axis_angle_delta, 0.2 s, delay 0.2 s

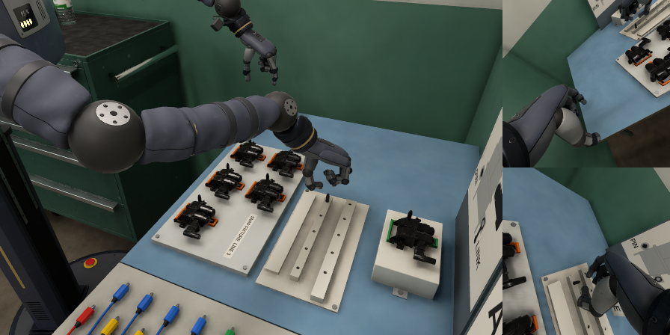R 695 -122 44, 7 -16 -98, 97 23 3, 8, tips 17 30 107, 18 64 108, 6 43 74, -10 40 66, -22 39 60. L 567 297 122, 1 0 -100, -91 42 -1, 45, tips 15 -6 124, 15 -87 125, 6 -44 74, -10 -40 66, -22 -39 60. Base. Camera 533 -740 552, 0 81 -59, 100 -1 -2

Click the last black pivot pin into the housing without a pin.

right position: 0.3 -0.2 -0.5; rotation: 0.03 -0.99 0.10 0.3; gripper: 0.9; thumb: 0.0 0.0 0.0; index: 0.0 0.0 0.0; middle: 0.0 0.0 0.0; little: 0.0 0.0 0.0
left position: 0.0 0.1 0.0; gripper: 4.5; thumb: 0.0 0.0 0.0; index: 0.0 0.0 0.0; middle: 0.0 0.0 0.0; ring: 0.0 0.0 0.0; little: 0.0 0.0 0.0
base: 0.0 0.0 0.0
